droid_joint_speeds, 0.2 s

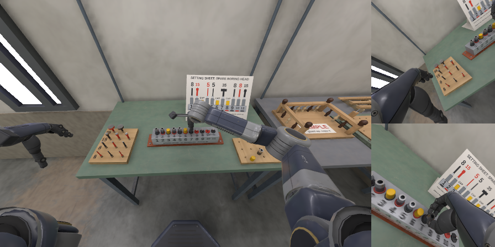R joints 20 73 -82 86 40 -78 62, 572 -31 113, 0 0 -100, 100 5 0, 9, tips 15 35 124, 24 59 125, 5 59 125, -10 43 56, -22 42 51. L joints 92 62 -41 112 74 -106 -1, 349 439 254, 0 0 -100, -100 0 0, 96, tips 15 12 123, 21 -106 124, 4 -106 125, -13 -107 122, -28 -104 102. Torso joints 613. Base. Head 0 46. Camera 114 1 615, 70 0 -72, 0 -100 0

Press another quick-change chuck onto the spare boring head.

[0.01, -0.05, -0.13, -0.05, -0.05, 0.13, 0.06, 1.00, 0.000, 0.000, 0.000, 0.000, 0.000, 0.000, 0.000, 0.000, 0.000, 0.000, 0.000, 0.000, 0.000, 0.000, 0.000, -0.01, 0.00, 0.00, -0.01, 0.00, 0.00, 0.00, 0.00, 0.000, 0.000, 0.000, 0.000, 0.000, 0.000, 0.000, 0.000, 0.000, 0.000, 0.000, 0.000, 0.000, 0.000, 0.000, -0.001, 0.000, 0.000, 0.00, 0.00, 0.00]
